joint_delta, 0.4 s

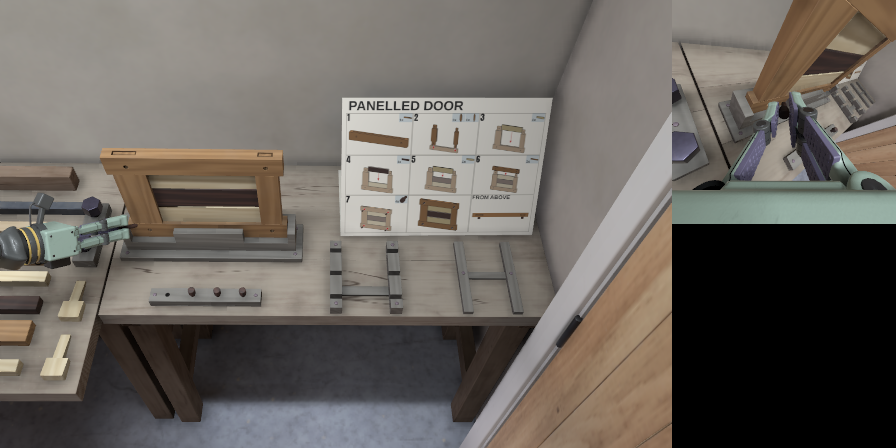R joints -69 97 94 94 32 41 30, 839 19 143, 45 -77 -46, -61 -64 47, 12. Torso joints 619. Base. Camera 105 -246 1078, 58 -13 -81, -18 -98 2

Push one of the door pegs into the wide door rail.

R461555588672591176452488 B500500500
